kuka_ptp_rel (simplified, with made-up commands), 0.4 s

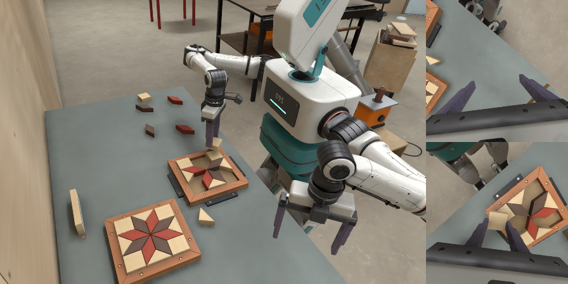R joints 95 33 -81 120 -81 99 -48, 350 -98 947, 0 -1 -100, 69 72 -1, 50. L joints 153 85 -126 112 -75 113 -103, 330 440 1028, 0 0 -100, -77 64 1, 128. Torso joints 308. Base. Camera 726 740 1657, -32 -72 -62, -92 38 4

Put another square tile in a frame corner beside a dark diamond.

R: PTP_REL {A1 0.51, A2 -19.58, A3 -1.18, A4 -12.87, A5 -1.93, A6 -0.95, A7 -24.62}
R: GRIP(40.2)
